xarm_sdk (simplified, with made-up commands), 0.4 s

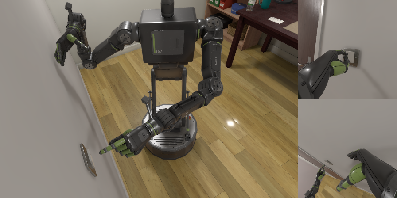R 310 -401 1257, 73 61 -31, 64 -77 -3, 96, tips 15 -12 123, 21 106 124, 4 106 125, -13 107 122, -28 104 102. L 660 -193 1109, 25 -88 -40, -78 7 -62, 0, tips 32 -78 95, 29 -110 121, 5 -40 64, -10 -37 59, -22 -38 54. Camera 944 10 1694, -65 -11 -75, -8 99 -8
right.set_servo_cartesian([309.8, -400.7, 1257.2, -174.2, -71.9, 34.1])
right.set_gripper_position(850)
right.move_thumb(14.9, -12.0, 123.1)
right.move_index(21.1, 105.6, 124.2)
right.move_middle(3.9, 106.3, 125.3)
right.move_ring(-12.6, 106.7, 121.6)
right.move_little(-28.2, 104.3, 102.2)
left.set_servo_cartesian([660.1, -193.4, 1109.4, -122.8, -42.3, -141.0])
left.set_gripper_position(0)
left.move_thumb(32.3, -78.2, 94.7)
left.move_index(28.8, -109.7, 121.1)
left.move_middle(5.3, -40.0, 64.0)
left.move_ring(-10.0, -37.3, 59.2)
left.move_little(-21.9, -37.7, 54.4)

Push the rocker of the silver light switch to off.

right.set_servo_cartesian([309.9, -400.9, 1257.0, -174.4, -71.9, 34.2])
left.set_servo_cartesian([659.0, -193.0, 1110.9, -122.8, -42.3, -141.0])
left.move_thumb(32.3, -78.3, 94.7)
left.move_index(28.7, -109.8, 121.0)
left.move_ring(-10.0, -37.3, 59.1)
left.move_little(-21.7, -37.8, 54.4)
